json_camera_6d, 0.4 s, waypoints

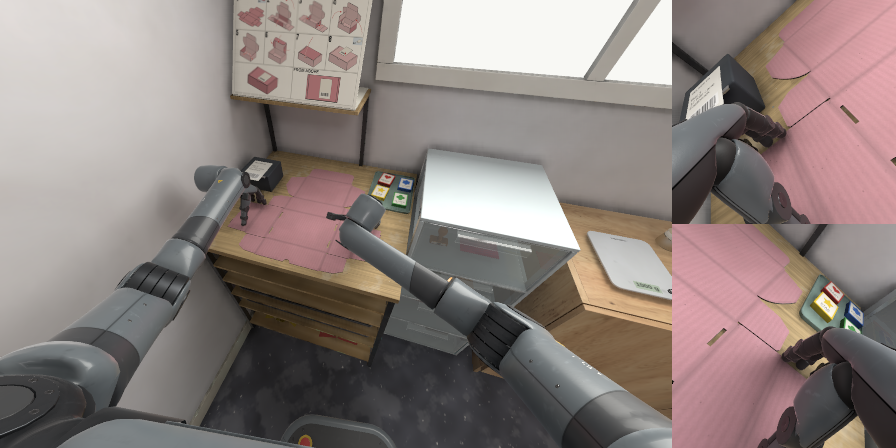R 82 39 796, -2 72 69, 29 -66 69, 96, tips 17 -13 122, 29 106 123, 6 112 124, -18 107 121. L -291 -45 873, -3 72 69, -28 66 -70, 96, tips 17 13 122, 29 -106 123, 6 -110 125, -18 -107 121. Base. Camera 1377, 0 -68 -73
{"right": {"position": [0.082, 0.039, 0.796], "rotation": [-0.957, -0.211, 0.197, 0.288, -0.661, 0.693], "gripper": 0.096, "thumb": [0.017, -0.013, 0.122], "index": [0.029, 0.106, 0.123], "middle": [0.006, 0.112, 0.124], "ring": [-0.018, 0.107, 0.121]}, "left": {"position": [-0.291, -0.045, 0.873], "rotation": [0.959, 0.212, -0.185, -0.281, 0.656, -0.701], "gripper": 0.096, "thumb": [0.017, 0.013, 0.122], "index": [0.029, -0.106, 0.123], "middle": [0.006, -0.110, 0.125], "ring": [-0.018, -0.107, 0.121]}, "base": [0.000, 0.000, 0.000]}

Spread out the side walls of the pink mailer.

{"right": {"position": [0.062, 0.084, 0.759], "rotation": [-0.949, -0.235, 0.213, 0.315, -0.638, 0.702], "gripper": 0.096, "thumb": [0.017, -0.013, 0.122], "index": [0.029, 0.106, 0.124], "middle": [0.006, 0.101, 0.126], "ring": [-0.018, 0.107, 0.121]}, "left": {"position": [-0.309, -0.007, 0.842], "rotation": [0.951, 0.229, -0.208, -0.308, 0.638, -0.706], "gripper": 0.096, "thumb": [0.017, 0.013, 0.122], "index": [0.029, -0.106, 0.123], "middle": [0.006, -0.104, 0.126], "ring": [-0.018, -0.107, 0.121]}, "base": [0.000, 0.000, 0.001]}
